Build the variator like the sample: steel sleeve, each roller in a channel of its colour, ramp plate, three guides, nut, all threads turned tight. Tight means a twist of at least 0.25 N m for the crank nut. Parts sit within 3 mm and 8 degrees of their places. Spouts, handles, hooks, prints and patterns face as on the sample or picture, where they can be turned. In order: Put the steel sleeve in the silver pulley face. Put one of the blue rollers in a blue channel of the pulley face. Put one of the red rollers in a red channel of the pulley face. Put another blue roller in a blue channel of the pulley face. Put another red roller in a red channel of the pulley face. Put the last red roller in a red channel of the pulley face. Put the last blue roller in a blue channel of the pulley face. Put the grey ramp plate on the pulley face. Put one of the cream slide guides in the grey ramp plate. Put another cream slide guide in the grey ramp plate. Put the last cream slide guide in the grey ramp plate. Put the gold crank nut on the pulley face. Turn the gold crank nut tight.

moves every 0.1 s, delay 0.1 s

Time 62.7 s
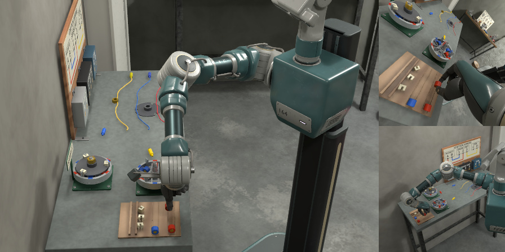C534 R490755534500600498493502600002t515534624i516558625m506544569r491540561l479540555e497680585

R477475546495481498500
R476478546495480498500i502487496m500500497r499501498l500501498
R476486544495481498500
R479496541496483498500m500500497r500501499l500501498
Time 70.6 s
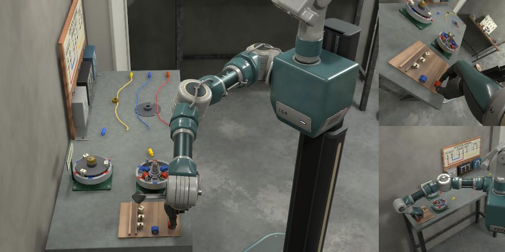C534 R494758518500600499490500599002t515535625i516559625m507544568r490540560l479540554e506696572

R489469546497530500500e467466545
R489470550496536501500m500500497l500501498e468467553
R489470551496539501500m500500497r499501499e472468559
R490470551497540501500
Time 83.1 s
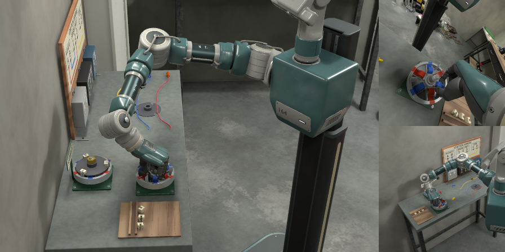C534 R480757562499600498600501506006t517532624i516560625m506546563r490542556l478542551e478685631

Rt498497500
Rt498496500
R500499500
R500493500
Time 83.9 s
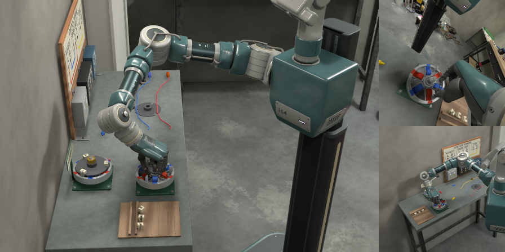C534 R480751563499600498600501505011t515528624i515562626m506546563r490542556l478542551e479683633

R496484546501512500500i500511500m500498506r500499506l501498505e505495551
R495495553500516500500m500496506r500499505l500499504e509501560
R495502555500518500500m500498507l501499506
R495507557501519500500m500500505r500500502
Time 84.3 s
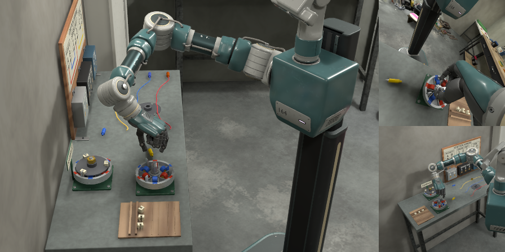C534 R478743581499600498599501488022t515521625i515572625m507544569r490540561l478540555e481680655

R495508557501520500500r500500502l501499504
R495509557501520500500r500500502l500500502
R495509557501519500500m500500501r500500502
R495509558501519500500r500500502
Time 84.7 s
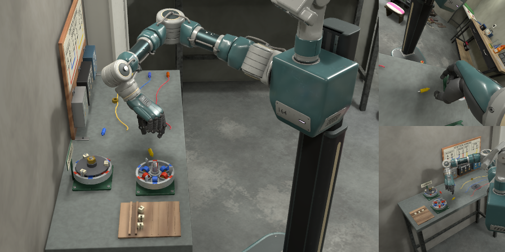C534 R475747606499600499591500459023t515520625i515573625m507543573r490540564l479539559e491690682

R495509558501520500500r500500502
R495510558501520500500
R495510557500519500500
R495509557500519499500
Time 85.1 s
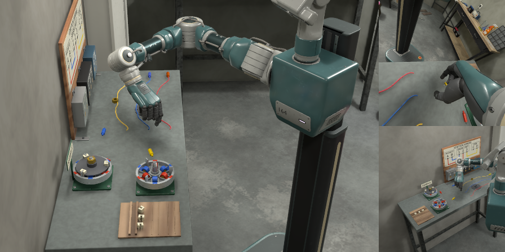C534 R473751631499600499576500435023t515520625i515573625m507543574r490540566l479539559e508704702

R495509557501519499500
R495509556501518500500
R496509554501516500500
R496507547501511500500e521511507
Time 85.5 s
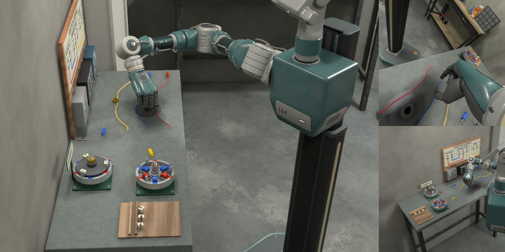C534 R470756656500600499554499416023t515520625i515573625m507543574r490540566l479539560e524714711

R497506537501507500500
R498504525
R499502515
Re499495501
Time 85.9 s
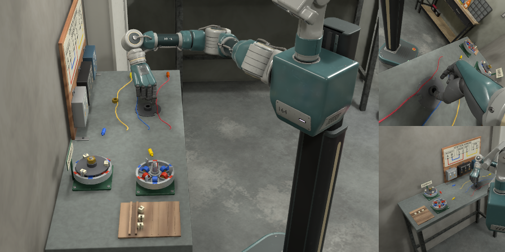C534 R469758673500600500543500410023t515520625i515573625m507543574r490540566l479539559e531717714

R500500501
hold
hold
hold
hold
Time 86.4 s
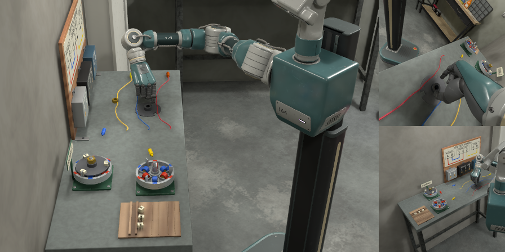C534 R468759675500600500544500410023t515520625i515573625m507543574r490540566l479539560e531716714

R501499498
hold
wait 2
R498505499
R496511499
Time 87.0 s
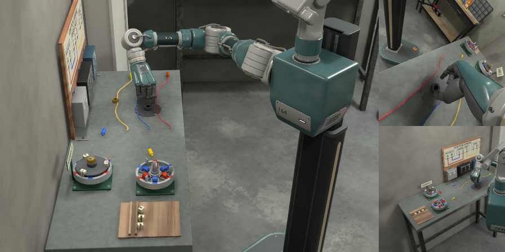C534 R468759675500600500544500410023t515520625i515573625m507543574r490540566l479539559e531716714

R497514499
R499515499t500504500i500498500
R500510499t500506500i500496500
R500505499t500506500i500496500
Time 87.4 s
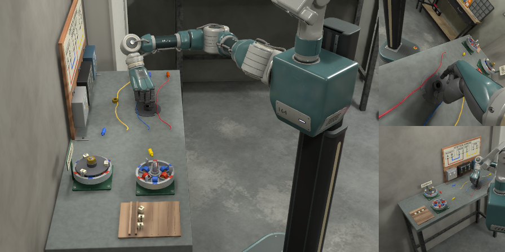C534 R467764675500600500544500410022t515521625i515573625m507543574r490540566l479539560e530715714

Rt500506500i500496500
R501500499t500505500i500496500
Rt500500499i500495500
Rt500507498i500494499m500500499r500500499
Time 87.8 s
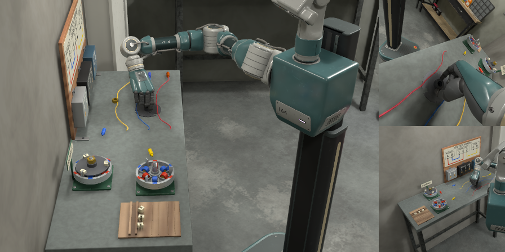C534 R467766675500600500544500410014t515527625i515569626m507543574r490540566l479539560e530715714

Rt501515495i501487496m500500497r500500497l500500497
Rt502522493i503482494l501500497
R502499499m500500497r500500497
R506498500t502520494i503481494m500500497r500500497l501501498
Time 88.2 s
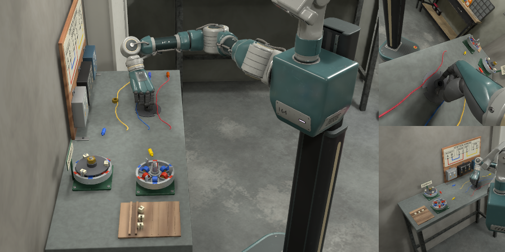C534 R467766675500600500544500410011t515529624i516567625m507543571r490540563l479539557e530715714

R509498500m500500497r500500497l500500498
R502496499m500500497r500500497l500500498
R491494499m500500497r500500497l500500498e491500496
R482494498
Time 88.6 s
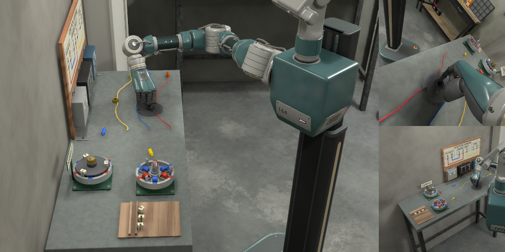C534 R468765675500600500544500410011t515529624i515567625m507543568r490540560l479540555e532715714

R479494498500500500500m500500497r500501498l500501498
R486490498
R497486495
R505483480500498501500m500501498r499501499l500501499
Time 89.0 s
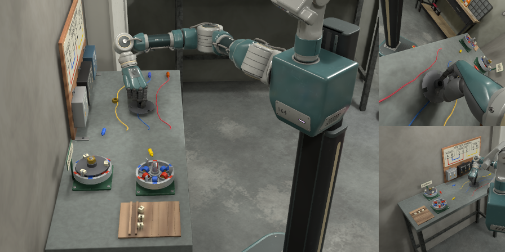C534 R460761674500600500544500410011t515529624i515567625m507543564r491541558l479541552e525713712

R508482464500496501500
R510484451500492500500e485495493
R511488444500488500500r500501499l500500499e478492489
R511490442500485500500e474487486
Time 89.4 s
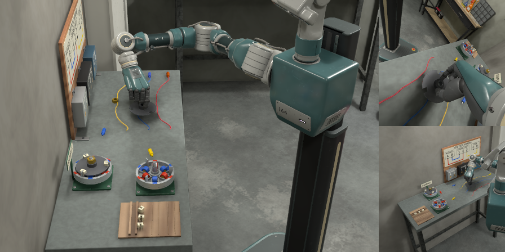C534 R464755658500600500552500414012t515529624i515567625m507544563r490541557l478542552e522712710

R511490442500484500500e471482483
R511489443499484500500e468479479
R512489443499485500500
R512490443499485500500
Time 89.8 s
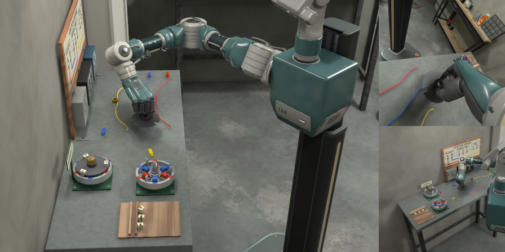C534 R468750633499600500570500429012t515529624i515567625m507544563r490542556l478541551e509704703

R512490442500485500500
R512489442500485500500
R512489443499484500500e470474456
R512489443499484500500
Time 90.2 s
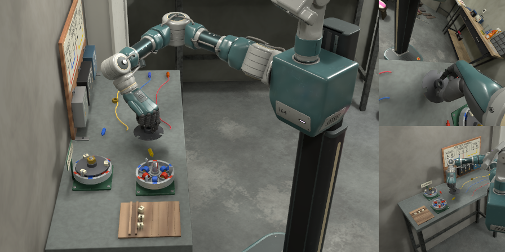C534 R473746605500600500586500450012t515529624i515567625m507544563r490542556l478541551e491691682

R512489443499485500500
R512490444499486500500
R511490446499487500500
R510492454499490500500
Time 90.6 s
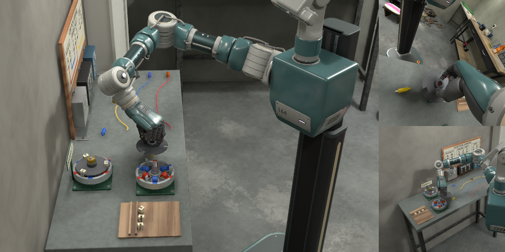C534 R477742583500600500594500467012t515529624i515567625m507544563r490542556l478541551e483684664

R509495463499494500500
R506501478
R503506490
R502506498500500500500
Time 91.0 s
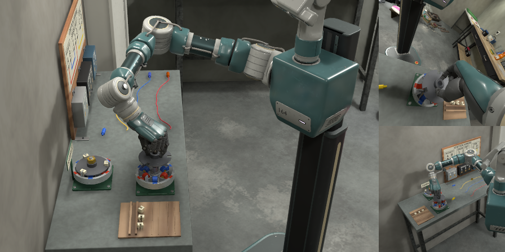C534 R479742569500600499597500474012t515529624i515567625m507544563r490542556l478541551e480682647

hold
hold
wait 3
R501498501
Re501496501
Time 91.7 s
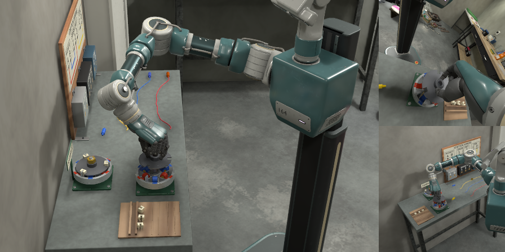C534 R479743569500600499597500475012t515529624i515567625m507544563r490542556l478541551e479683647

hold
hold
R502500500
hold
R501503499501499500500
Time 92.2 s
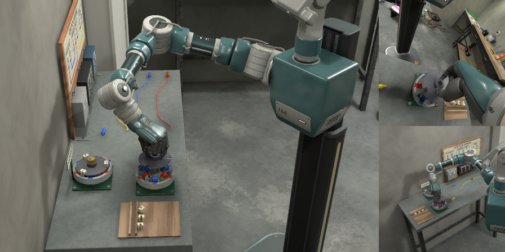C534 R479742569500600499597500475012t515529624i515567625m507544563r490542556l478541551e480682647

R500507499502499499500
R500509499
R501509499501500500500
R502508500
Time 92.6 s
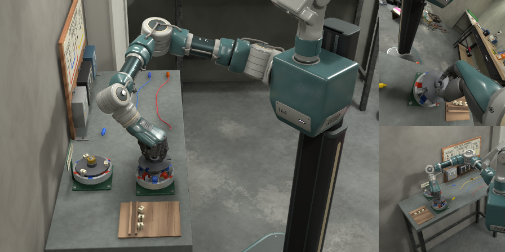C534 R479745569501600501597499475012t515529624i515567625m507544563r490542556l478541551e479683645

R502507500
R501505500
R501504500
R501503500
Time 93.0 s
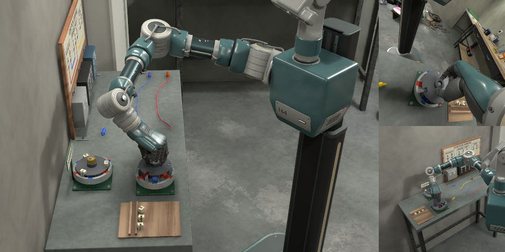C534 R479749569501600502597500475012t515529624i515567625m507544563r490542556l478541551e479684645

R502503500
hold
hold
R501499500
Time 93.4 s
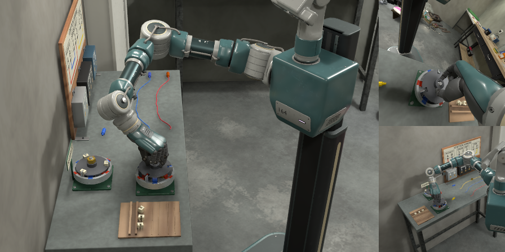C534 R479750569501600502597500476012t515529624i515567625m507544563r490542556l478541551e479685645

hold
R501500500
R502503500
R502505500
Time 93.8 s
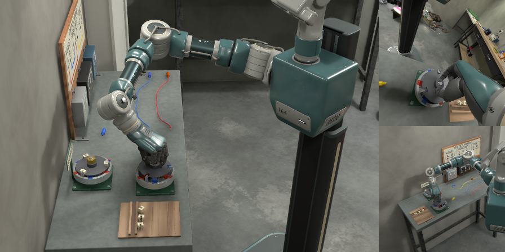C534 R479750569501600502597500476012t515529624i515567625m507544563r490542556l478541551e479685645

R501505500
R501504500
R502503500
R502502500
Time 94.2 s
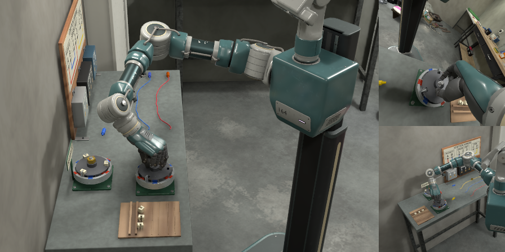C534 R479752569501600502597500475012t515529624i515567625m507544563r490542556l478541551e479686644

hold
hold
hold
hold
